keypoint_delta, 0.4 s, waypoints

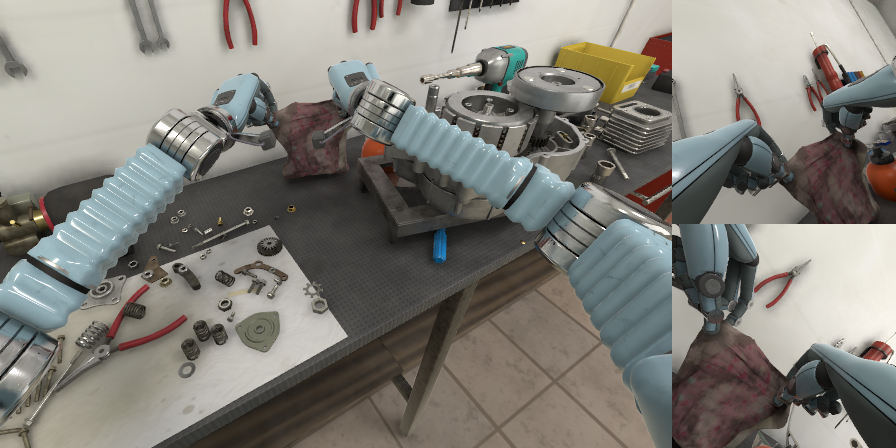R 13 280 670, 4 86 50, -26 -47 84, 0, tips 19 82 126, 18 95 129, 7 67 80, -10 64 67, -21 61 59. L -118 276 615, 33 81 48, 3 50 -86, 0, tips 17 -82 125, 17 -97 128, 6 -58 80, -9 -58 63, -21 -61 52. Head -19 41. Camera 1357, 0 66 75, 100 0 0

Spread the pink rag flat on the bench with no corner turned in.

R489502495500501500500501500t499521490i505474489m501499496r500500494l500500496 L498500500499500499499500499t502480491i505524490m501500495r500500500l500500500
